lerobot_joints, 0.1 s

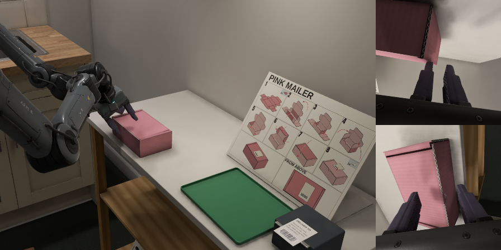R joints 29 1 -48 81 9 -83 -44, 581 5 94, 47 -7 -88, -87 13 -48, 62. L joints 70 35 -120 85 16 -32 94, 647 131 84, 82 -30 -48, 34 94 -1, 20. Torso joints 586. Base. Camera -128 -1024 726, 62 64 -46, 73 -68 3
{"right_j1.pos": 29.0, "right_j2.pos": 1.4, "right_j3.pos": -48.0, "right_j4.pos": 80.7, "right_j5.pos": 9.1, "right_j6.pos": -83.1, "right_j7.pos": -43.7, "right_grip.pos": 66, "left_j1.pos": 70.3, "left_j2.pos": 34.8, "left_j3.pos": -120.4, "left_j4.pos": 85.1, "left_j5.pos": 16.5, "left_j6.pos": -31.9, "left_j7.pos": 93.8, "left_grip.pos": 22, "t1.pos": 585.6, "forward.pos": 0.0, "left.pos": 0.0, "turn_left.pos": 0.0}

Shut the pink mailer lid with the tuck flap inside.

{"right_j1.pos": 27.0, "right_j2.pos": 8.2, "right_j3.pos": -48.4, "right_j4.pos": 90.8, "right_j5.pos": 11.0, "right_j6.pos": -85.5, "right_j7.pos": -41.9, "right_grip.pos": 55, "left_j1.pos": 72.4, "left_j2.pos": 36.4, "left_j3.pos": -118.7, "left_j4.pos": 88.3, "left_j5.pos": 12.4, "left_j6.pos": -33.4, "left_j7.pos": 93.9, "left_grip.pos": 21, "t1.pos": 585.6, "forward.pos": -0.1, "left.pos": 0.2, "turn_left.pos": 0.0}
